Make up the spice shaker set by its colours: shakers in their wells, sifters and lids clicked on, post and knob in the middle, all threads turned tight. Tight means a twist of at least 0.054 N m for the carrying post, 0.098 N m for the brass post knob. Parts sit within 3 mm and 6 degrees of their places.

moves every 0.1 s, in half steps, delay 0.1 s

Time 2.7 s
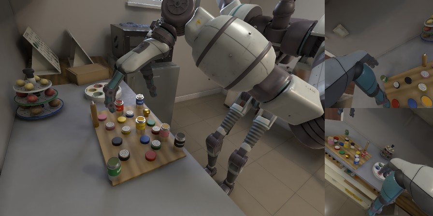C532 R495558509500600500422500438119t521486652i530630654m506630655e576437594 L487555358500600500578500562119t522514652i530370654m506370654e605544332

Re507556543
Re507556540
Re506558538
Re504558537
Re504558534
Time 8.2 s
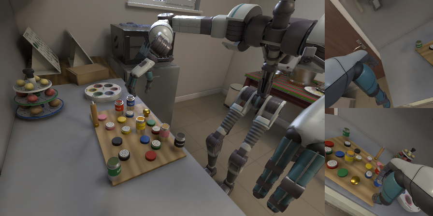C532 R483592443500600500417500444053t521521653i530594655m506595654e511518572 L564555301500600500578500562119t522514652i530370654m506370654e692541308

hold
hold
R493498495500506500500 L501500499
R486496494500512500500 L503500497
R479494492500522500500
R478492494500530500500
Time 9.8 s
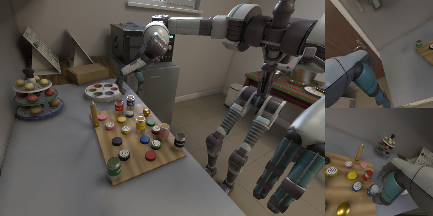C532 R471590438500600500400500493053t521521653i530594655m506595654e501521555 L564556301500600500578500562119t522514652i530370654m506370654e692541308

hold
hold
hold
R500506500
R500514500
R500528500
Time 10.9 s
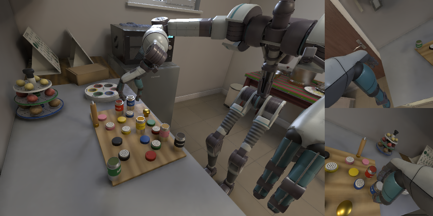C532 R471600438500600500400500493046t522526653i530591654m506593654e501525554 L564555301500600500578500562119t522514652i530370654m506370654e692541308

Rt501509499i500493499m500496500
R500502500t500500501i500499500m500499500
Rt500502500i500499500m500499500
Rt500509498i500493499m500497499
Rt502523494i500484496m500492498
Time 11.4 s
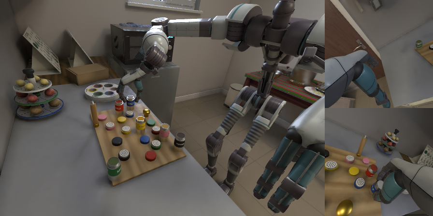C532 R471601438500600500400500493040t522529653i530588654m506590654e501526554 L564555301500600500578500562119t522514652i530370654m506370654e692541308

Rt502528492i500481495m500490498
Rt503525493i500481495
Rt503526492i499479494m500492498
hold
hold
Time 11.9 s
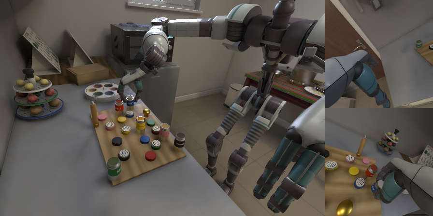C532 R471601438500600500400500493031t521533652i530585654m506585653e501526554 L564555301500600500578500562119t522514652i530370654m506370654e692541308

R500494500t503520495i500483496m500495499
R500488500t502517496i500485497m500496499
R497482503
R490478510500498500500t502518495i499485496
R471470524500490500500e512476530
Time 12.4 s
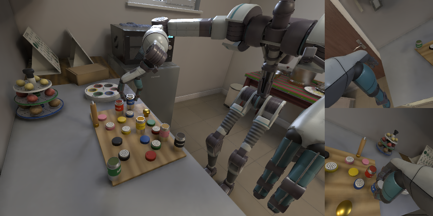C532 R470599438500600500400500493032t521532653i530585655m505585654e502525555 L564555301500600500578500562119t522514652i530370654m506370654e692541308

R450466541500478500500t503522494i499483495m501495498e523468555
R431470555499470499500t503524493i499481495m501494498
R423476564499464499500t504527492i499480494m501493498
R417482569500462500500
R417484566499462501500
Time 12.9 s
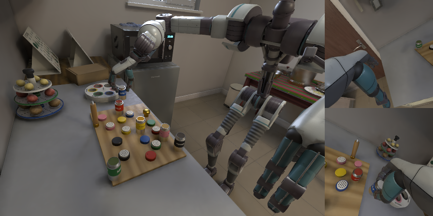C532 R456592450500600500404501471032t522533653i530585655m506584653e508519568 L564555301500600500578500562119t522514652i530370654m506370654e692541308

R420488564499464501500
R426494558497468500500
R439504549499476501500
R453512538499484501500
R474516522500492500500
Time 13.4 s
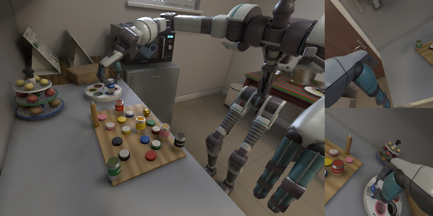C532 R438591464500600500416500446032t522533653i530585655m506584653e514517578 L564555301500600500578500562119t522514652i530370654m506370654e692541308

R490516510
R499510501
R500506500
hold
hold
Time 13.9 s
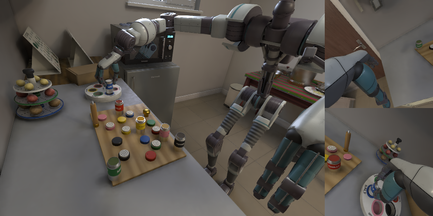C532 R435594466500600500417500444032t522533653i530585655m506584653e515517578 L564555301500600500578500562119t522514652i530370654m506370654e692541308

hold
R499502499e497494497
R496506498
R496512498
R497514500
R500512500
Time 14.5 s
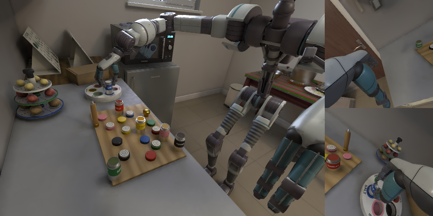C532 R435596466500600500417500444032t522533653i530585655m506584653e514517578 L564555301500600500578500562119t522514652i530370654m506370654e692541308

R500506500
R500504500
hold
hold
hold
R500504500
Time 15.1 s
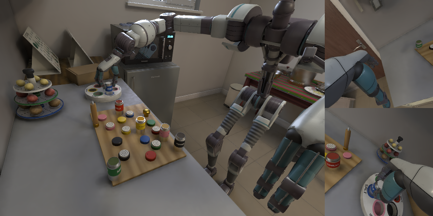C532 R435597466500600500417500444032t522533653i529585655m506584653e514517577 L564555301500600500578500562119t522514652i530370654m506370654e692541308

R501510501
R501516501
R501518501
R500516500
R500512500t502521495i500484496m500495499
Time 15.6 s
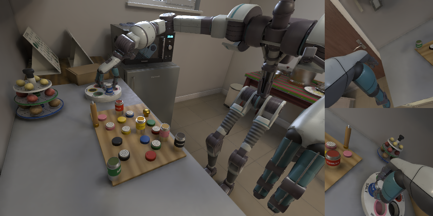C532 R435600466500600500417500444032t522533653i529585655m506584653e514518577 L564555301500600500578500562119t522514652i530370654m506370654e692541308

Rt501507499i500495499m500498500
Rt500499500i500501500m500501500
hold
Ri500501500m500501500
Rt500500499i500501500m500501500
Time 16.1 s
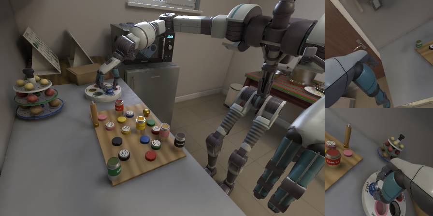C532 R435601466500600500417500444036t522530653i530587655m506586654e514518577 L564555301500600500578500562119t522514652i530370654m506370654e692541308

Rt500498500i500503500m500503500
Rm500503500
R500498500
R502488496t500495500i500504500m500505500
R505476490t500493500i500505500m500506500
R517464468m500505501
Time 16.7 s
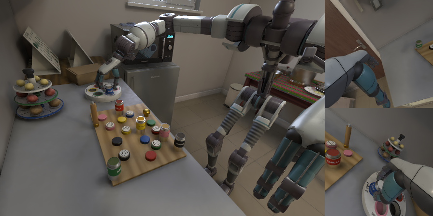C532 R435601466500600500417500444042t521527653i530591655m506590654e514518577 L564555301500600500578500562119t522514652i530370654m506370654e692541308

R532460446
R545466422e478496471
R550474410e470498456
R556482402e465502445
R555484403
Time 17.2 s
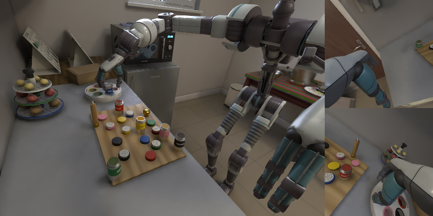C532 R443592452500600500417500444052t521522653i530595655m506595655e510518571 L564555301501600500578500562119t522514652i530370654m506370654e692541308

R554490409
R548490414
R541496429
R530500445e480502458
R521506467
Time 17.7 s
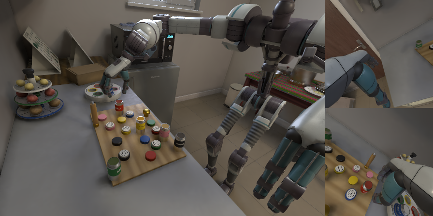C532 R456589430500600500417500444052t521522653i530595655m506595655e502520557 L564555301501600500578500562119t522514652i530370654m506370654e692541308

R512508481
R506510495
hold
hold
hold
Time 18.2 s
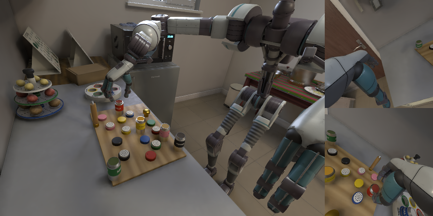C532 R459591425500600500417500444052t521522653i530595655m506595655e500521553 L564555301500600500578500562119t522514652i530370654m506370654e692541308

R499500499
hold
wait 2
R500506500
R501512499
R501526499
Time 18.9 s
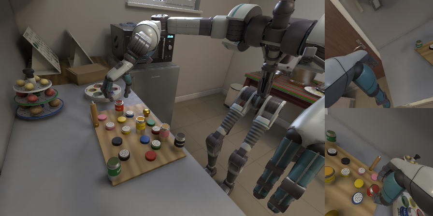C532 R459591425500600500417500444052t521522653i530595655m506595655e500521553 L564555301500600500578500562119t522514652i530370654m506370654e692541308

R500536497t500503501i500498500m500498500
R500540500t500502501i500499500m500499500
R500536500t500508499i500495499m500497499
R500526500t500502500i500498500m500498500
R500518500t500503500i500498500m500499500
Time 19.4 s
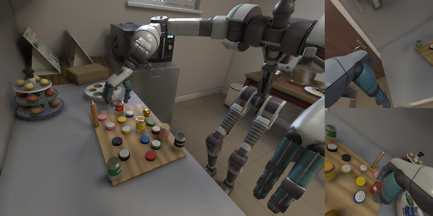C532 R459599424500600500417500444047t521525653i530592655m506593654e500524552 L564555301500600500578500562119t522514652i530370654m506370654e692541308

Rt501509498i500494499m500497499
Rt500501500i500499500m500499500
Rt500499500i500500501m500499500
Rt499496501i500501501m500496501
hold
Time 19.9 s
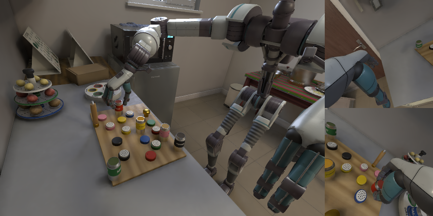C532 R459601424500600500417500444040t522529653i530589655m506591654e500525551 L564555301500600500578500562119t522514652i530370654m506370654e692541308

Rt500499500m500495500
Rm500494500
hold
Rm500495500
Rt500504499i500495499m500499499
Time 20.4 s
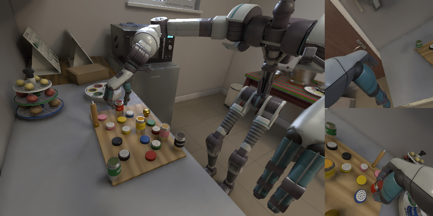C532 R459601424500600500417500444039t521527653i530589655m506583655e500525551 L564555301500600500578500562119t522514652i530370654m506370654e692541308

Rt501513498i500491498m500497498
Rt501515497i500490498m500496498
Rt500514497i500492498m500494498
Rt500516497i500490498m500493498
Rt501518495i500488497m501492497
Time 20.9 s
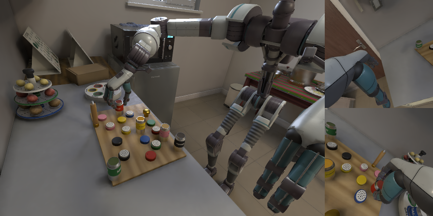C532 R459601424500600500417500444033t522531653i530585654m506583654e500525551 L564555301500600500578500562119t522514652i530370654m506370654e692541308

hold
Rt501520495i499487497m501491497
hold
R500496500
R500492500
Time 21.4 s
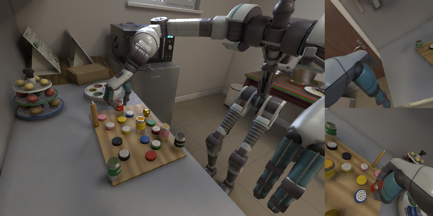C532 R459601424500600500417500444032t522531653i530584654m506582654e500525551 L564555301500600500578500562119t522514652i530370654m506370654e692541308

R499486501
R494478505
R477472516e502480511
R454468532500502500500t501522494m500491497
R430470548500506500500t502525494i500485496m500490497
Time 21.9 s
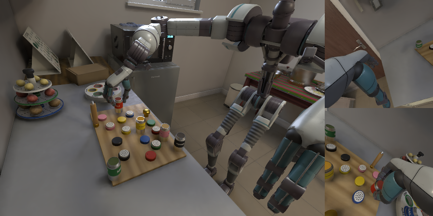C532 R457597425500600500417500444032t522531653i530584654m506582654e500523553 L564555301500600500578500562119t522514652i530370654m506370654e692541308

R417476561500508500500t502528492i500483495m500489496
R411482569500508500500t502529492i499482495m501488496
R411486572500506500500e513486529
R414484575499508501500e513486529
R418484579499508501500e514486530
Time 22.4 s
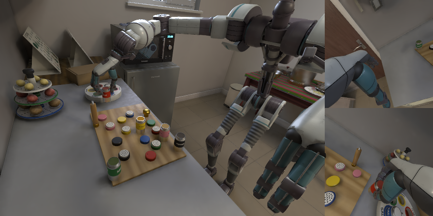C532 R437592440501600500414501449031t522531653i530584654m505581654e503520560 L564555301500600500578500562119t522514652i530370654m506370654e692541308

R425486586500508500500
R432484591501506501500
R440486597501508501500
R448488600500508500500
R458490602500508500500
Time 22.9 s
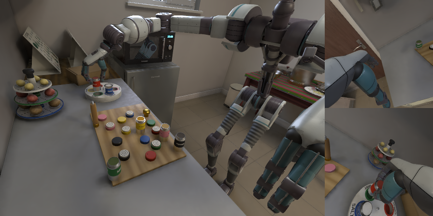C532 R420588460500600500411500454031t522531653i530584654m505582655e507517568 L564555301500600500578500562119t522514652i530370654m506370654e692542308

R469500599501506501500
R481514586501506501500e527492538
R489526565e520494528
R494530538
R499532517
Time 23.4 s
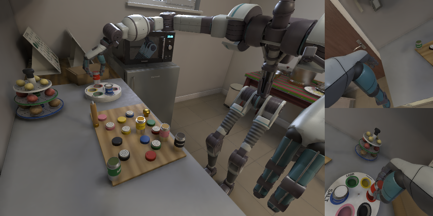C532 R411589483500600500409500459031t522531653i530584654m505582655e514516577 L564555301500600500578500562119t522514652i530370654m506370654e692541308

R500516503
hold
R500502500
hold
hold
